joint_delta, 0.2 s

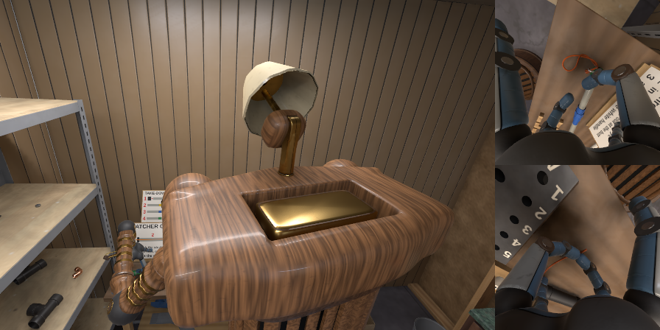R joints 76 39 -120 114 33 -91 -27, 455 -179 18, -1 0 -100, 20 98 0, 0, tips 0 -7 163, 120 0 174, 0 8 163, -121 0 174. L joints 72 34 -68 87 31 -100 -125, 613 511 75, -1 0 -100, 55 83 0, 28, tips 0 24 162, 141 0 162, 0 -24 162, -146 0 158. Torso joints 562. Base. Camera -453 298 1127, 86 -33 -39, -33 -94 5

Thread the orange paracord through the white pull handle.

R500500500500501500499500t500504497i500500500m500494496r500500500 L497516484474520528411501t500500501i504500496m500499500r500500500 B500500500
